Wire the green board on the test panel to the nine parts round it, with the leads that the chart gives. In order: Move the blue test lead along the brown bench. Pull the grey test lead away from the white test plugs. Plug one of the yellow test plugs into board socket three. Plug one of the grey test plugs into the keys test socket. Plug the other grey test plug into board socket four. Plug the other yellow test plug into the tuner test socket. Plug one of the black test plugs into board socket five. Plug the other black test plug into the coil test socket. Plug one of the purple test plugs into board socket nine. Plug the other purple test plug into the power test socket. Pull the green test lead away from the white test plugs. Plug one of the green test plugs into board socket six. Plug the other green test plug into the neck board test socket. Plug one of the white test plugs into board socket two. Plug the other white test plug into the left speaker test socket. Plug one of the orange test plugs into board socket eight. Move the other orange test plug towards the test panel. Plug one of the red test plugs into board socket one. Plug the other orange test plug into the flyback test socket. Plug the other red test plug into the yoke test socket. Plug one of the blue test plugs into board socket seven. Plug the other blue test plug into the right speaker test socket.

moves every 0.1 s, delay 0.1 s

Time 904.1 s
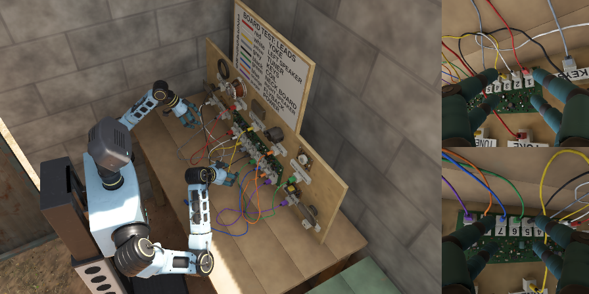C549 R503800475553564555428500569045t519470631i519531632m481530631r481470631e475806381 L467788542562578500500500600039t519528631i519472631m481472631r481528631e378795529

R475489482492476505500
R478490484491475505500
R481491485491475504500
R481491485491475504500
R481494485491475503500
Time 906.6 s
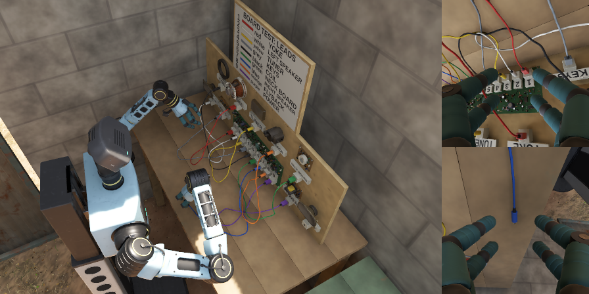C549 R465808450481594527420501440045t519470631i519531632m481530631r481470631e492789369 L467788542562578500500500600039t519528631i519472631m481472631r481528631e378795529

R499501500501500502500t500507500i500492500m500493500r500507500
R498502501504499503500t500503500i500494499m500495500r500505500
R497505503508499506500t500512497i500480494m500481495r500519495
R496509504511499509500t500505500i500494500m500495500r500505500
R495512506515499512500i500496501m500496501r500504501
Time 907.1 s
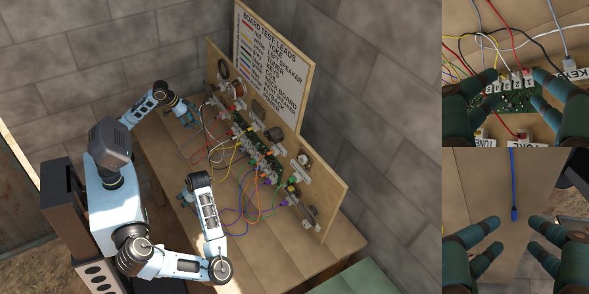C549 R464809451477592531420500439025t519478630i519519629m481520630r481480630e491790367 L467788543562578500500500600039t519528631i519472631m481472631r481528631e378795529

R494515508518499514500t500499501i500502501m500501501r500499501
R494516509520499515500t500511497i500483494m500482494r500518494
R494517509521499516500t500502500i500501500m500499500r500501500
R494518509521500516500t500506498i500491497m500490497r500510497
R494519508520500516500t500496502i500508503m500508503r500492503
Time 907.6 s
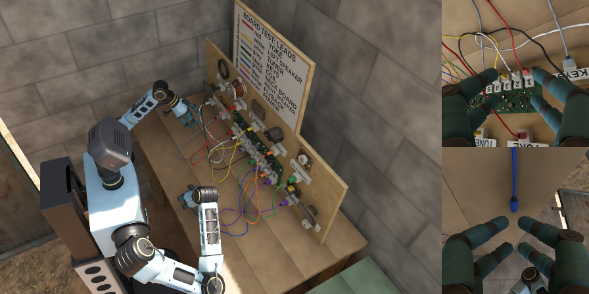C549 R462814455460577550422500438012t519484630i519512629m481512629r481488629e484799357 L467788542562578500500500600039t519528631i519472631m481472631r481528631e378795529

R494519508519500514500i500506502
R495519507516500512500
R495518506512500509500m500504501r500496501
R496516504508500506500
R497513502
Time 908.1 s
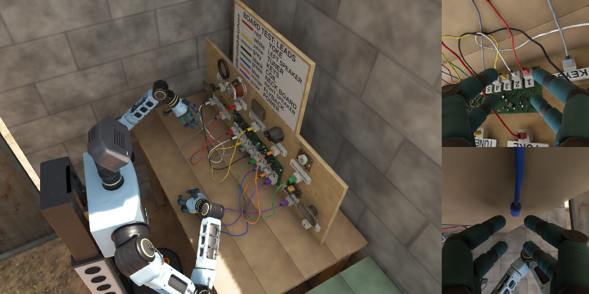C549 R460821459448556564422500437021t519481631i519518631m481518631r481482631e475807350 L467788542562578500500500600039t519528631i519472631m481472631r481528631e378795529

R498509501
hold
hold
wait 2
R499501499t500505500i500496500m500495500r500505500
R499502499
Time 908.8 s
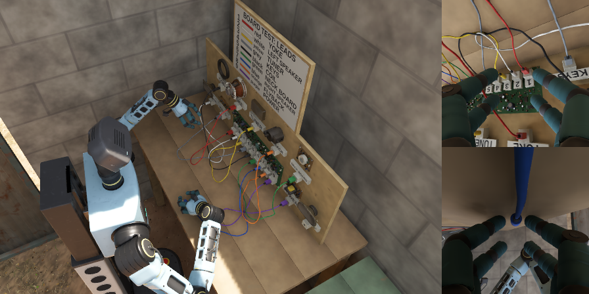C549 R459824460447553566422500437021t518481631i519518631m481519631r481481631e472809350 L467788542562578500500500600039t519528631i519472631m481472631r481528631e378795529

Rt500505500i500496500m500495500r500505500
Rt500506500i500495500m500495500r500505500
R500502499t500506500m500495500r500505500
Rt500506500i500495500m500495500r500505500
R500502500500500500500t500501500i500499500m500495500r500505500
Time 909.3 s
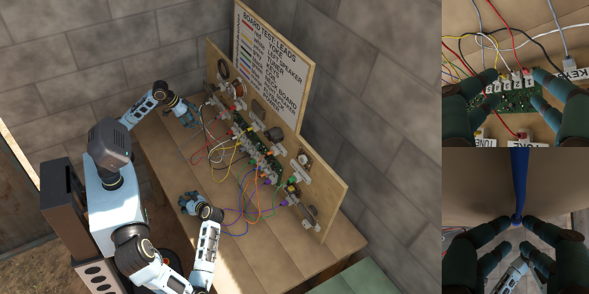C549 R459824459447553566422500437012t518488631i519516631m481513631r481487631e472809350 L467788542562578500500500600039t519528631i519472631m481472631r481528631e378795529

Rm500495500r500505500
Rm500495500r500505500
Rt500506498i500493498m500496498r500504498
Rt500508497i500490496m500493496r500507496
R500502499
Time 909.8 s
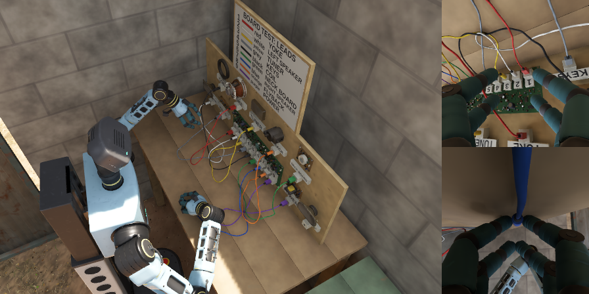C549 R459824460446553566422499437011t518489632i519516631m481507632r481493632e472809350 L467788542562578500500500600039t519528631i519472631m481472631r481528631e378795529

Ri500489497
hold
R500500499
R500498499
R500496499
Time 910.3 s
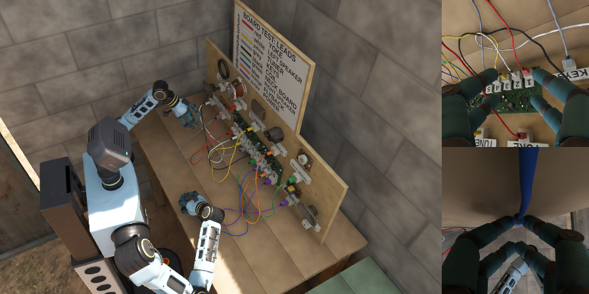C549 R459824459446553566422499437008t518491631i519516631m481506630r481494630e472809350 L467788542562578500500500600039t519528631i519472631m481472631r481528631e378795529

R500494499500502499500
R501489497500504499500t501504498i500492497m500497498r500504498
R501486496499505499500t501504499m500497499r500503499
R502483495499506499500
R502482495498506499500t500504499
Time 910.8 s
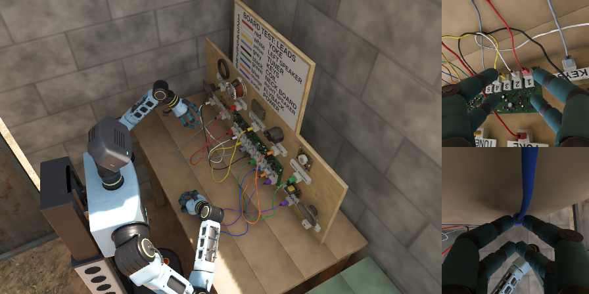C549 R460822459449554567420500440008t519491631i519515632m481507630r481494630e473808349 L467788543562578500500500600039t519528631i519472631m481472631r481528631e378795529

R502485496499506499500
R501488497499504499500
hold
hold
hold
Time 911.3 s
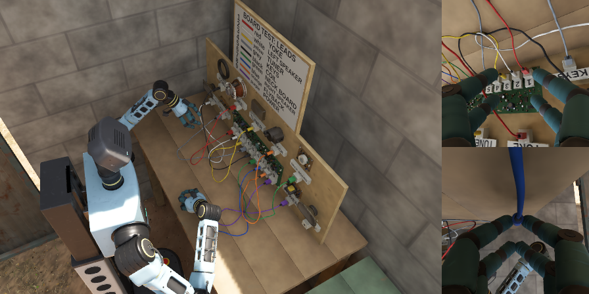C549 R460816458454556569416500445008t519490632i519515631m481507631r481493631e474807347 L467788542562578500500500600039t519528631i519472631m481472631r481528631e378795529

hold
R503497495500502500500
R507494490500504500500
R514488480500508500500
R521483472500512500500
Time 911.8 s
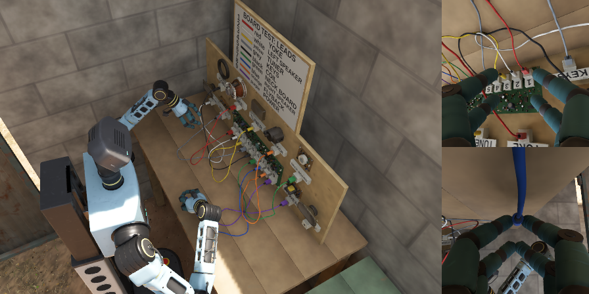C549 R462815457456556570415500447008t519490632i519515631m481507631r481493631e474806346 L467788543562578500500500600039t519528631i519472631m481472631r481528631e378795529

R530478463500516500500
R535474457500519500500
R539474454500521500500
R541477454500522500500t500506498i501492497m500496498r500505498
R544482457500523500500i501491497m500495498
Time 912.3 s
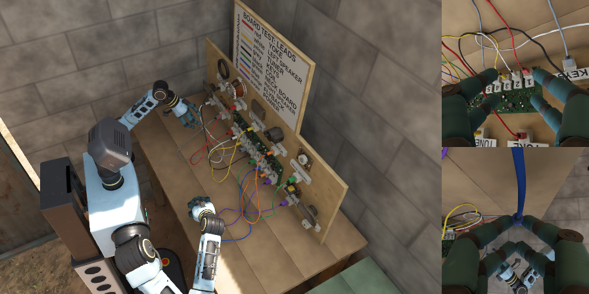C549 R475807442474556579405500469008t519490632i519515631m481507631r481493631e472799330 L467788542562578500500500600039t519528631i519472631m481472631r481528631e378795529

R547486460500524500500t500507497i501490496m500494497r500506497
R550491463500524500500i501490496
R550494464500525500500i501490496r500506497
R549496464500525499500i501490496m500494497
R547497464500526499500i501489496e484466473
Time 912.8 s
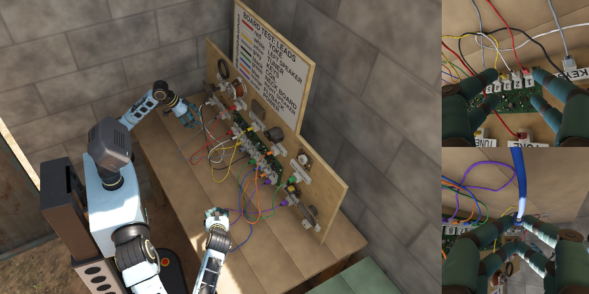C549 R494802427500556583400499500008t519491631i519515631m481506630r481494630e466787313 L467788542562578500500500600039t519528631i519472631m481472631r481528631e378795529

R544497464500526499500i501489496e485464476
R542498465500526500500i501489496
R539499469500525499500i501489496
R537501472500525499500i502489496
R534503477500525499500i502489496
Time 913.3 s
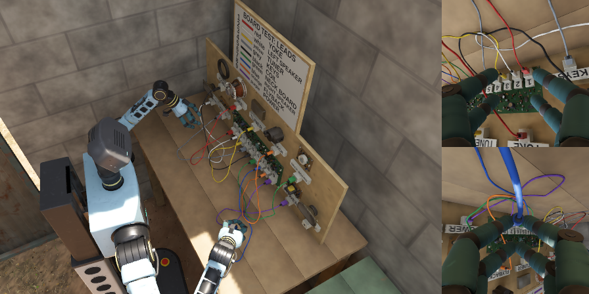C549 R512801414528556578406500534008t519491631i519515631m481506630r481494630e460773304 L467788542562578500500500600039t519528631i519472631m481472631r481528631e378795529

R532504479500526500500i502489496
R531505481500526500500i502489496
R532506482500527500500i502489496
R538506487500526499500i502489496
R544508493500525499500i502489496
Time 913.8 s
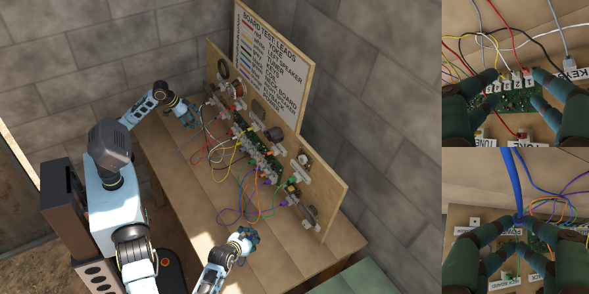C549 R525804405552556564423500563008t519491631i519515631m481506630r481494630e458774303 L467788542562578500500500600039t519528631i519472631m481472631r481528631e378795529

R551510503500523499500i502489496
R555511513500521500500i502489496
R556513521500518500500i502489496
R555513526500515500500i502489496
R551514528500511499500i502489496
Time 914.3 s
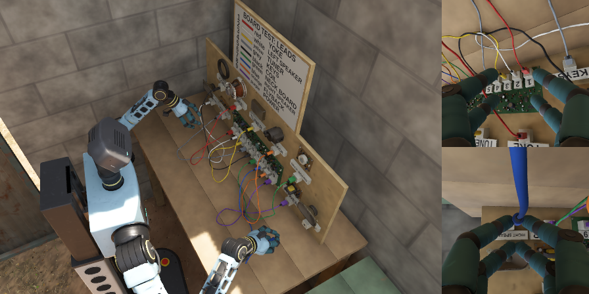C549 R544807406567556548442500581008t519491631i519515631m481506630r481494630e465794318 L467788542562578500500500600039t519528631i519472631m481472631r481528631e378795529

R546514527500509499500i502489496
R538513524i502489496
R531511520499504500500i502489496
R523508516i502489496
R515506511500502500500i503489496
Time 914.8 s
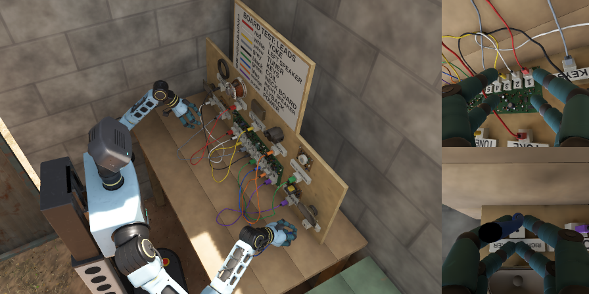C549 R564813416573556540452500588008t519491631i519515631m481506630r481494630e475801336 L467788542562578500500500600039t519528631i519472631m481472631r481528631e378795529

R508503507i503489496
Ri503489496
R501500502500500499500t499504498i503492497m500496498r500504498
Ri502493498m500497499r500503499
Ri502493498
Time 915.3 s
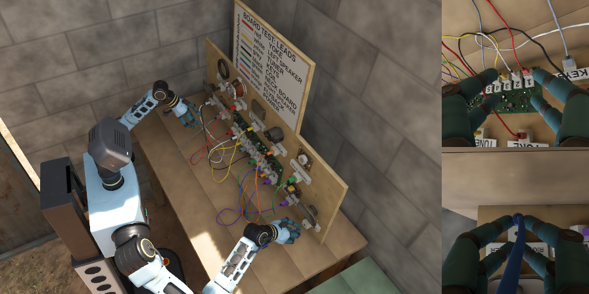C549 R567814418573556539454500589008t518491631i519515631m481506630r481494630e477801341 L467788542562578500500500600039t519528631i519472631m481472631r481528631e378796529

R499499499t500504499i502493498
R499499499t500505498i502490496m500495498r500505498
R501497500500500499500t500507497i502487495m500492496r500508496
R504495501501500498500t500508497i502487495
R506493502i502487495m500492496r500508496
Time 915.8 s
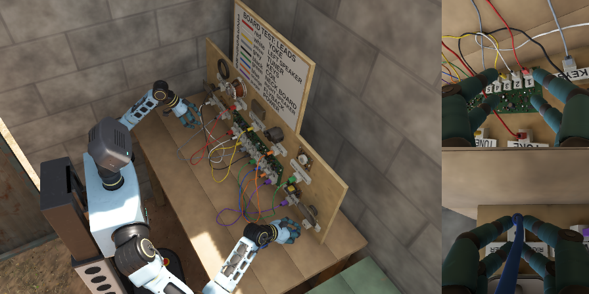C549 R567814418574556539453500589008t518491631i519515631m481506630r481494630e477801341 L467788542562578500500500600039t519528631i519472631m481472631r481528631e378796529

R507492502502499497500i502487495
R508492502502499497500i502487495
R508493503502499497500i502487495
R507494503i502487495
R506496503i502487495
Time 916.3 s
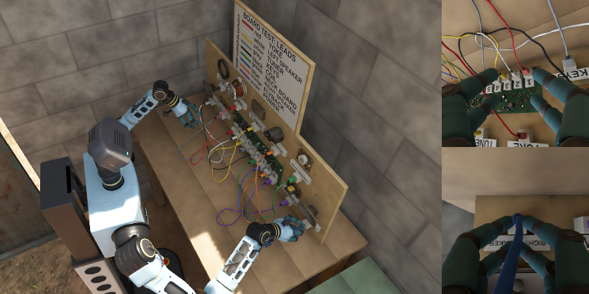C549 R570811420575552540453500588008t518491631i519515631m481506630r481494630e479801342 L467788542562578500500500600039t519528631i519472631m481472631r481528631e378796529

R504497502i502487495
R502498501500500499500i502487495e500502505
Ri502487495
Ri502487495
Ri502487495
